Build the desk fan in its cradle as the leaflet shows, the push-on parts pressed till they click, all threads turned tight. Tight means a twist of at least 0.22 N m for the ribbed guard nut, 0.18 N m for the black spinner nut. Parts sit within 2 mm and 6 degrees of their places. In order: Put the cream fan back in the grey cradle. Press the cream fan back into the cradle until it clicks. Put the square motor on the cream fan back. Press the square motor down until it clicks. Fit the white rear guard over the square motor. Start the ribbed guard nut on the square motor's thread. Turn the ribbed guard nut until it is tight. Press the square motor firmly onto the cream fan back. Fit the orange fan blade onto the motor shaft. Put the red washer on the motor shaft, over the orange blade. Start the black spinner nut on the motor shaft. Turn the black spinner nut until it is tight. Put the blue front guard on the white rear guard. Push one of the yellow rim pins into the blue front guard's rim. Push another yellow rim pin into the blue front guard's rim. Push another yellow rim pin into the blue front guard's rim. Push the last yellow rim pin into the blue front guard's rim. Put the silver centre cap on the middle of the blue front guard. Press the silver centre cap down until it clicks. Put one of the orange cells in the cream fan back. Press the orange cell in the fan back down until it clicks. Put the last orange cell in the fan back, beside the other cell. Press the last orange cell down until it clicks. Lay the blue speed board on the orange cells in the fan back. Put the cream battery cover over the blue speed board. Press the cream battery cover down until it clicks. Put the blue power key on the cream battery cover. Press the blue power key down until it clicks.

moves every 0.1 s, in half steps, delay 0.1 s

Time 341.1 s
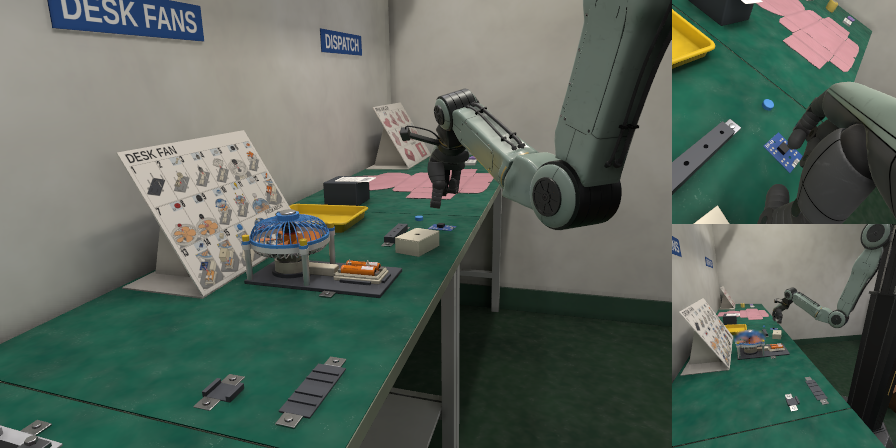C515 R558571554488599506531498595028t522523628i522590630m508552590r486548580e586542442

R534508563502536501500
R532514559502534501500
R523528542502522501500
R512536523502512501500
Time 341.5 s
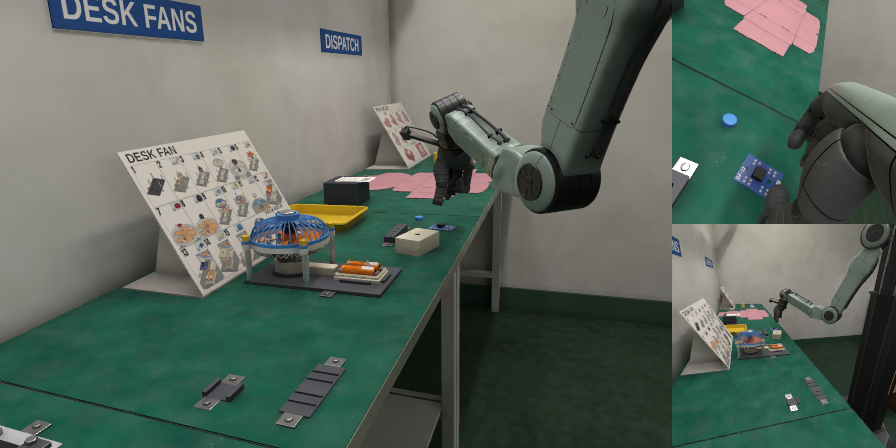C515 R564574565488599508549499587028t522523628i522590630m508552590r486548580e584539451

R503526507
R500508500
hold
hold
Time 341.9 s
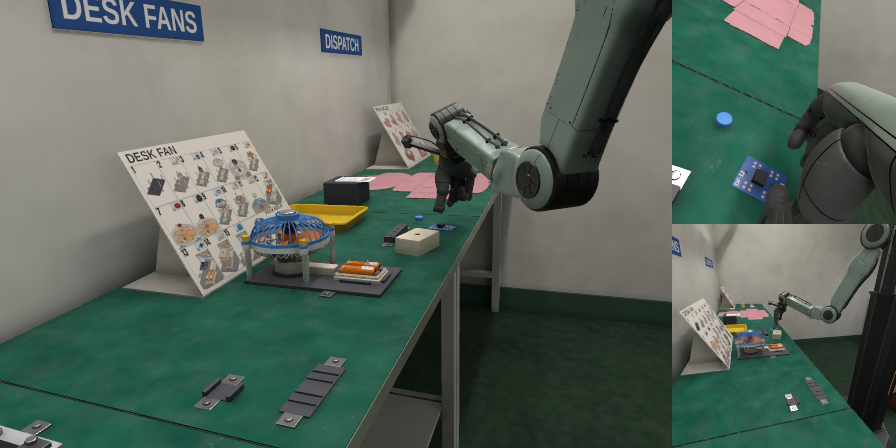C515 R564578566488599509551499586028t522523628i522590630m508552590r486548580e584539451

R492518505
R489538507
R490546505
R493544503
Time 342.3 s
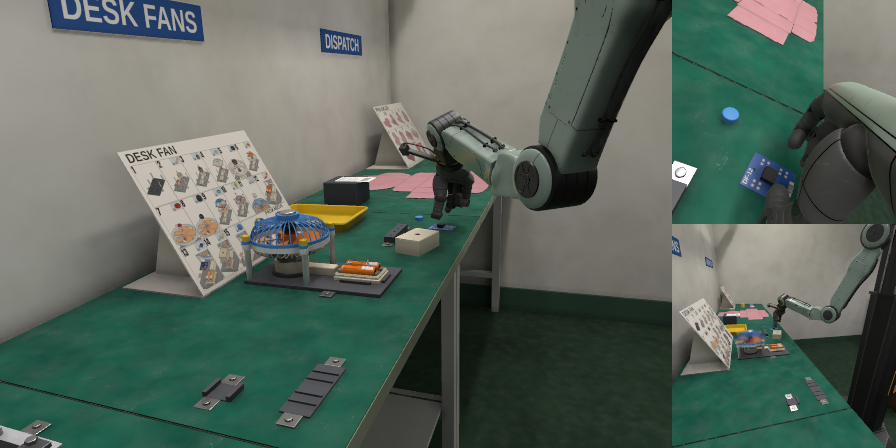C515 R562586567488599509551499586028t522523628i522590630m508552590r486548580e583538452

R497534501
R500522500
R500512500
hold
